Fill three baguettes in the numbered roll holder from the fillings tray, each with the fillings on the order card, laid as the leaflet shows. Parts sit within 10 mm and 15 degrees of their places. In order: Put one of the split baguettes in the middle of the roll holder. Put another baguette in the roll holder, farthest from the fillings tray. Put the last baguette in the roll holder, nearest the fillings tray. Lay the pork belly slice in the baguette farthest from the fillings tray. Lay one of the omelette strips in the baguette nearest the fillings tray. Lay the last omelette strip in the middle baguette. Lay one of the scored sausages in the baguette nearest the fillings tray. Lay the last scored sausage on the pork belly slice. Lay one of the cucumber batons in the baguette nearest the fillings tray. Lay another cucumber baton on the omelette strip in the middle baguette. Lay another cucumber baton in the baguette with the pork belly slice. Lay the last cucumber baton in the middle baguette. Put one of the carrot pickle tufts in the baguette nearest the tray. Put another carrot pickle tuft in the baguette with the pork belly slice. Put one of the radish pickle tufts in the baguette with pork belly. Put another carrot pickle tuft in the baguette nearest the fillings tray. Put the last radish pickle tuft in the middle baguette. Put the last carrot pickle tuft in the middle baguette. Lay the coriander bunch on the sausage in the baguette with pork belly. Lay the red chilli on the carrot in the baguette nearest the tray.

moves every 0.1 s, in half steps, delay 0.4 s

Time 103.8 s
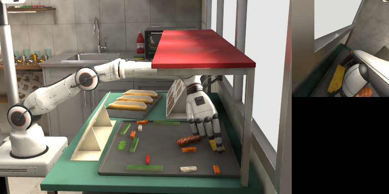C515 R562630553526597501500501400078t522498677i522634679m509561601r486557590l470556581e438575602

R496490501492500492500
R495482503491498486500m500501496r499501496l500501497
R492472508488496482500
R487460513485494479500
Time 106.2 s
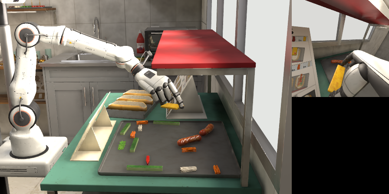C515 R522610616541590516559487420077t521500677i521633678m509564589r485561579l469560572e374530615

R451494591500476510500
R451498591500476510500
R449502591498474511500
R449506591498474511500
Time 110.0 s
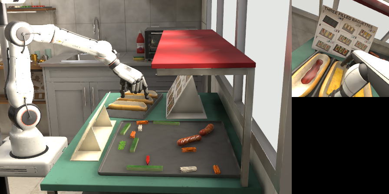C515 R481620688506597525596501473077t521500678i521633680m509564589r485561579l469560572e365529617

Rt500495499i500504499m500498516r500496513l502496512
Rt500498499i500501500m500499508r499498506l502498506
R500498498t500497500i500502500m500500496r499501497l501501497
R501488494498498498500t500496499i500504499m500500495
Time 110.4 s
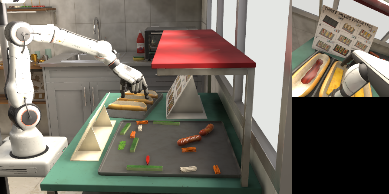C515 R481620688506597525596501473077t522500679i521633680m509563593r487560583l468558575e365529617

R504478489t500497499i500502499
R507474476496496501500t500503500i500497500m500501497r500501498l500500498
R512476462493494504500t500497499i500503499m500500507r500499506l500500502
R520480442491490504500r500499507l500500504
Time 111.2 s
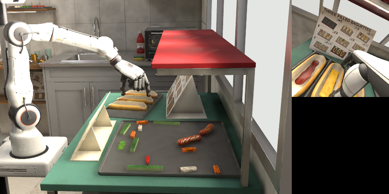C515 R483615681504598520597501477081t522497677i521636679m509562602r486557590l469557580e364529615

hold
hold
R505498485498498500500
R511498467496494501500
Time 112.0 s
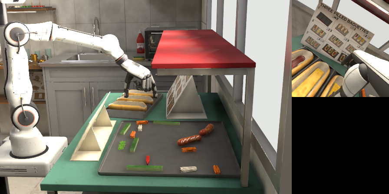C515 R491613662500599512599501489085t522494676i521639678m509562606r486557594l470556584e363529614

R536500402487484497500
R536500404487484497500
R536502406485484495500
R537506408485484495500
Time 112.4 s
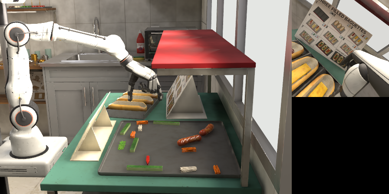C515 R497613644499600503600500500085t522494676i521639678m509562606r486557594l470556584e365529615

R538504403485482495500
R538506405487482495500
R541506407486484493500
R540506405486484493500
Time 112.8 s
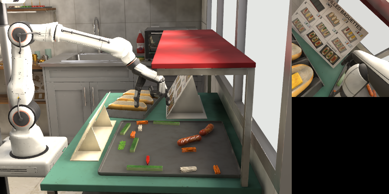C515 R506613623502600493599499513085t522494676i521639678m509562606r486557594l470556584e371530614

R539506407486484493500
R540506405486484493500
R541506407488484492500
R539506407488484490500
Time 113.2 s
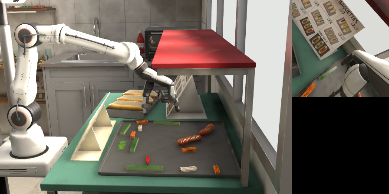C515 R515615602507598484596497527085t522494676i521639678m509562606r486557594l470556584e380531611

R539510409488484490500
R540512413488484490500
R538514424490486490500
R531510438492488490500
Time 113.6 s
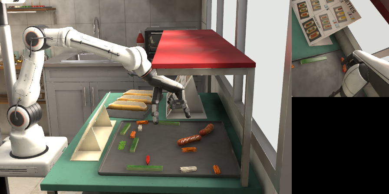C515 R525616580515596476592496539085t522494676i521639678m509562606r486557594l470556584e390534605

R523508456494492493500
R514504472495496495500
R506502489497498497500
hold
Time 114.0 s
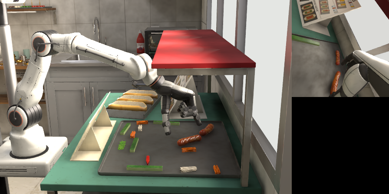C515 R534619563523593472586494550085t522494676i521639678m509562606r486557594l470556584e399539598

hold
hold
hold
R498498502
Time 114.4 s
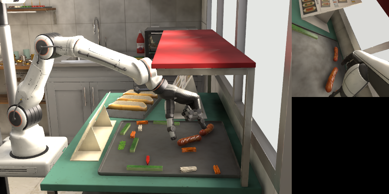C515 R537620559526592471585493552085t522494676i521639678m509562606r486557594l470556584e402541596

hold
hold
hold
R500506500501500504500
R502516498500500508500
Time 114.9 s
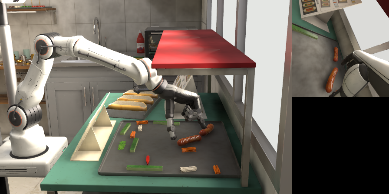C515 R537620559526592470585493552085t522494676i521639678m509562606r486557594l470556584e401541597

R502526500500500510500
R500528500500500508500
R500526500501500506500
R500520500501500504500
R498510500
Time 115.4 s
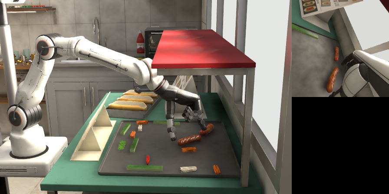C515 R537623559522593470585496552085t522494676i521639678m509562606r486557594l470556584e404542596

hold
hold
Rt500504500i500497500
Rt500509500i500491500
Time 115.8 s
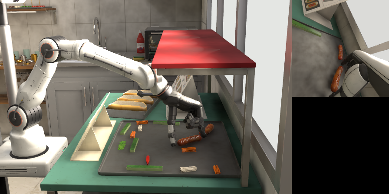C515 R537629559518594471585500552085t522494676i521639678m509562606r486557594l470556584e407544595

Rt500513500i500488500
Rt500512500i500488500
Rt500501500i500499500
Rt499504501i500496501m500500497r500500497l500500498
Rt499506501i500494501m500499495r500500496l501500496
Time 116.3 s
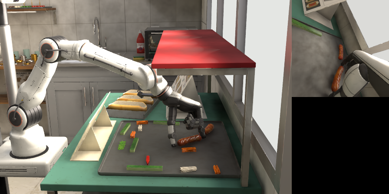C515 R537629559518594471585500552075t522501677i521632678m509562606r486557594l470556584e407544595

Rr500500496l501501496
Rt500508500i500491500m500500495r500500496l501501496
Rt501508500m500500495r500500496l501501497
Rr500500496l500501497
R498496500i501493501m500500496r500501496l500501497
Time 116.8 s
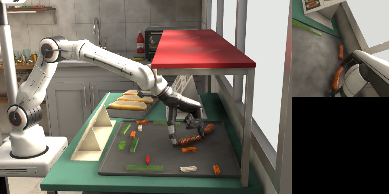C515 R537629559518594471585500552071t521503677i521630678m509562603r486557592l470556582e407544595

R495484503500502498500m500500496r500501496l500501497
R490474508501502494500
R478470521501504494500m500501496r500501496l500501497
R467476536499508496500
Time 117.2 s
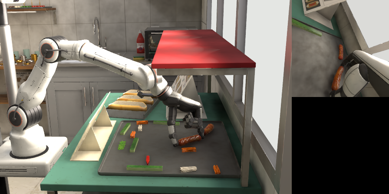C515 R537629559518594471585500552070t522504677i521628678m509561596r486557586l470558577e407544595

R457476557500514498500
R448478571500518500500m500502498r499502499
R444480582500518500500
R444480590500518502500
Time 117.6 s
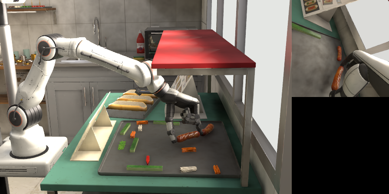C515 R534624562520593471587497549070t522504677i522629678m509562591r486558582l469559573e399539599

R445480594501520504500r500502499
R447480592499520504500
R447482592498518502500
R447482594500520502500
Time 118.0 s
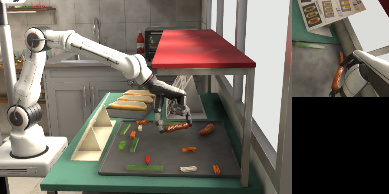C515 R523620578518593468593495537071t522504677i522628678m509564589r486560580l469559573e384532608

R447482594501520504500
R447482594501520504500
R447482594501520504500
R447482594501520504500
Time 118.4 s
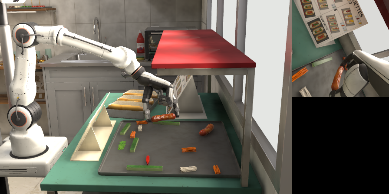C515 R512617596513593466597496525071t522504677i522628678m509564589r486561580l469559572e374530613

R449484591501520504500
R449486591501520504500
R447486594501520506500
R449490591501520506500
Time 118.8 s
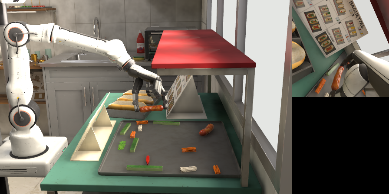C515 R499612620506594465600497508071t522504677i522628678m509564589r486561580l469559572e363529614

R449498591501522504500
R451506591501522504500
R456516579501520506500
R463520566501516504500
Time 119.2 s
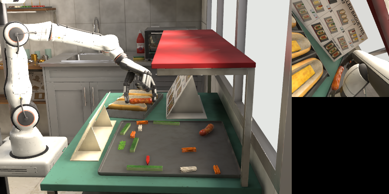C515 R487610640500594465600498493071t522504677i522628678m509564589r486561580l469559572e363529615

R474518547501512504500
R484510528501508504500
R492506510
R497500503
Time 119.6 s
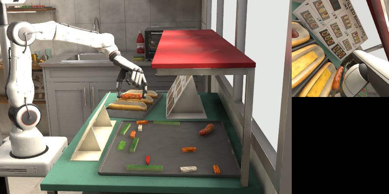C515 R477612659494594466598499478071t522504677i522628678m509564589r486561580l469559572e369530620

hold
hold
hold
hold
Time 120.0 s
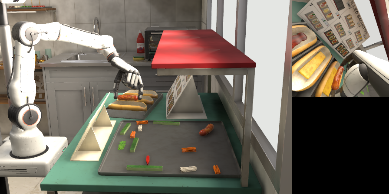C515 R473614664491594467596500473071t522504677i522628678m509564589r486561580l469559572e371530622

R499500496
R499500494
hold
hold
hold
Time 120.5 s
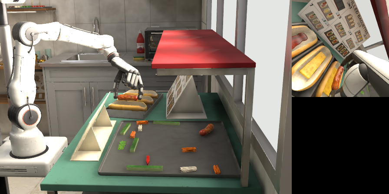C515 R473614665491594467596500473071t522504677i522628678m509564589r486561580l469559572e371530622

R500510500
R500522500
R500526498500502500500
R500522498t501506500i500495500
R500512498t500502500i500498500
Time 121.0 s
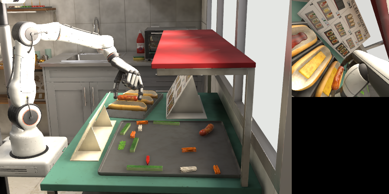C515 R473614664491594467596500473071t522504677i522628678m509564589r486561580l469559572e371530622

Rt500499500i500501500
Rt500498500i500501500
Rt500498500i500502500
Rt500498500i500502500
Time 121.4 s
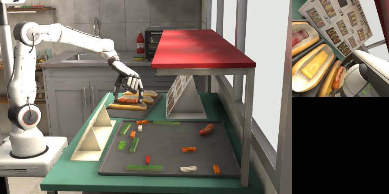C515 R474620664490594467596500472071t522504676i522629678m509564589r486561580l469559572e372531624

Rt500494500i500505500m500499503r500499502l500499502
Ri500505500m500499508r500500505
Rm500499508r500499506l501497507
R498500498t499497500m500500509r500495507l501498505
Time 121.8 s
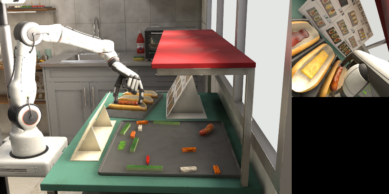C515 R474620664490594467596500473075t522502676i522631678m509564589r486561580l469559572e372530624

Rt499497500m500499508r500496506
Rm500499507r500498506l500500502
Rr500501505l500500502
Rm500500502r500500503l500500502
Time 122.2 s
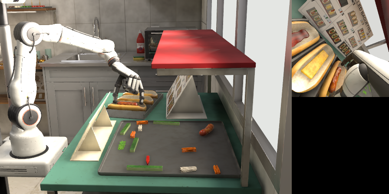C515 R474620664490594467596500473081t522498677i522636678m509563597r486560585l469556577e372530624

Rr500500502l501500502
R500496498l501500502
R501486494500498500500t500497499l500500503
R504474489500496500500t500495499i499503500l500500502
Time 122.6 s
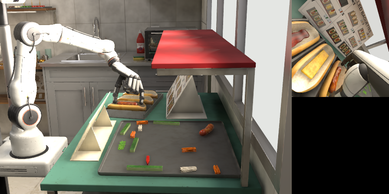C515 R474620664490594467596500473081t521497677i522636678m509562605r486557593l469556581e372530624

R511472477500492500500t501498500i500503500l500499502
R522476462498486500500
R536480443498478498500
R548482428497472497500t500501500
R553488416497468497500
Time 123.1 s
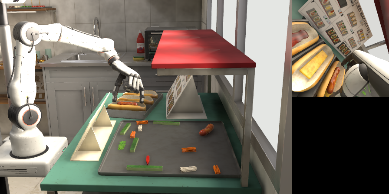C515 R474617664491594467597500474084t521494676i521637678m509562605r486557594l469556584e371530623

R559496413497466495500
R561502413496466493500
R562504410496464493500
R562508412498464492500
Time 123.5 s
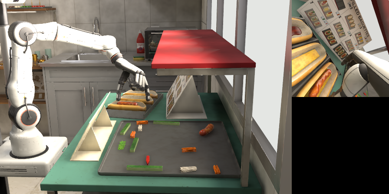C515 R482613652496593464599500489086t522493676i522639678m509562605r486557594l469555585e367530618

R565510416498466490500
R558508430498470490500
R551506442500476492500
R546506449501478494500
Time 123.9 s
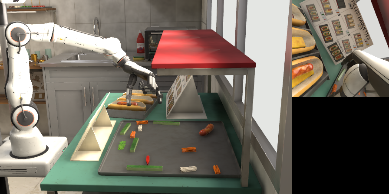C515 R498614631510592462598498520086t522494676i522639678m509562605r486557594l469555585e365529615

R547508453499478494500
R546508457499480494500
R544508459501480494500
R546508459501480494500t500502500i500499500
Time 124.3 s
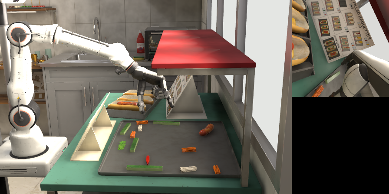C515 R511616617521591465592494540086t522494676i522639678m509562605r486557594l469555585e371530614

R550510456499478496500t500506501i500495501m500500499r500500498l501501499
R554510457499478496500t500502500i500499500m500500501r499500500l501500500
R557510454501476494500i500499500m500500501
R570512446503470493500m500500501r500500501
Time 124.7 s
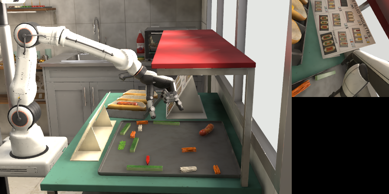C515 R522618608530590468584492554086t522494676i522639678m509562605r486557594l469555585e380531612

R577512440503468493500
R574512445501470496500
R558510456501474496500t500497500i500502500
R540506469501482496500
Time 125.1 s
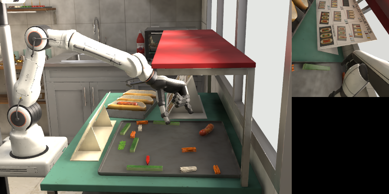C515 R533620600536589472574491566081t522497677i522637678m509562606r486557594l470555585e391534609

R524504480501490496500
R510500492
hold
hold
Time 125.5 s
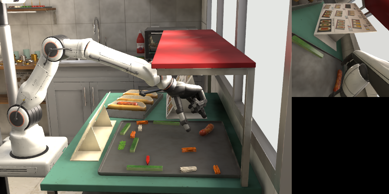C515 R551623588544588483555488582084t521495676i522638678m509562606r486557594l470555585e412547598

hold
hold
hold
R498498502
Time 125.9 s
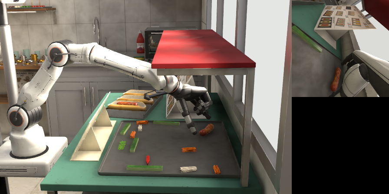C515 R553623586546588484553487584086t521493676i522639678m509562606r486557594l470555585e413548597

hold
R498496502
hold
R498498500
hold
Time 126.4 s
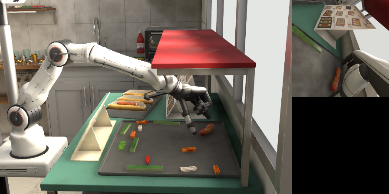C515 R553623586546587484553487584086t521493676i522639678m509562606r486557594l470555585e413548597

R508500498501498504500
R520502498500498508500
R526506496499498513500
R528508496501498514500
R522508497501500514500
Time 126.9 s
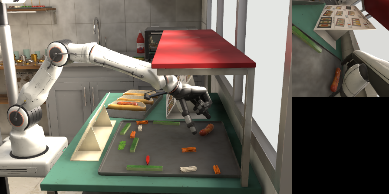C515 R553623586546587484553487584086t522493676i522639678m509562606r486557594l470555585e413548597

R508508498501500512500
R500504502500500510500
R500506500500500510500
R502508500500500510500
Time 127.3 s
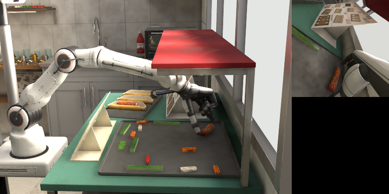C515 R558624586538591485552492585086t522493676i522639678m509562606r486557594l470555585e422556595

R502508498500500510500
R500506500500500508500
R498506500502502508500
hold
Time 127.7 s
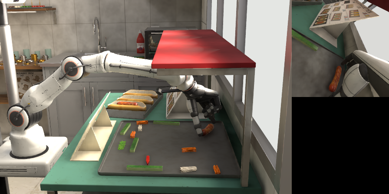C515 R559627586528595486553497585086t522493676i522639678m509562606r486557594l470555585e429565593

R498500498500500502500
Rt500502500i500499500
Rt500508500i500494500
Rt500513500i500489500
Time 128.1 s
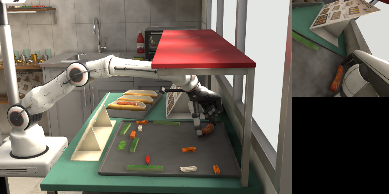C515 R559629586523596486553499585086t522493676i522639678m509562606r486557594l470555585e432569593

Rt500513500i500489500
Rt500510500i500489500
Rt500503501i500498501m500500499r500500499l500500499
Rt500506501i500494501m500500495r500500496l500501497
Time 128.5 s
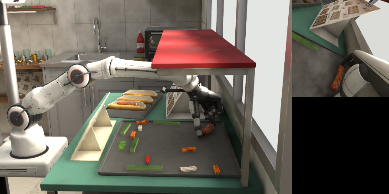C515 R559629586522597487553500585078t522499677i522634678m509562606r486557594l470555585e433570593

Rt500507501l501501496
Ri500493500m500500495r500500496l501501496
Rt500507500m500500495r500500496l501501496
Rr500500496
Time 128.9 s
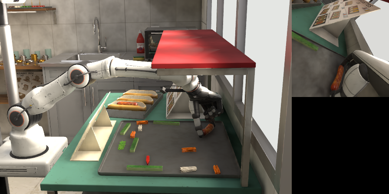C515 R559629586522597487553500585071t522504677i522630678m509562604r486557592l470555584e433570593

Rm500500496r500501496l500501497
Rm500500496r500501496l500501497
hold
R498494500502500498500m500500496r499501496l500501497
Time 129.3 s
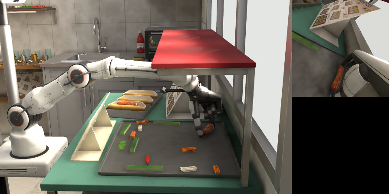C515 R559629586522597487553500585070t522504677i521629678m509562597r486557587l470557579e433570593

R496490499505500493500m500501496l500501497
R492484500510502488500
R486478503513502485500m500502498r500502498l500501498
R477476509513504485500
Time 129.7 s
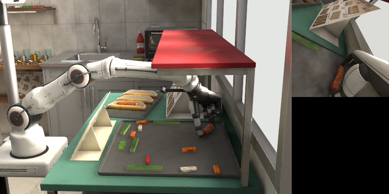C515 R559629586522597487553499585070t522505677i521629678m509562593r486558583l470558575e433569593

R468478513511508485500
R456480522508510488500r499502499
R445482531506512490500
R433478541505518493500
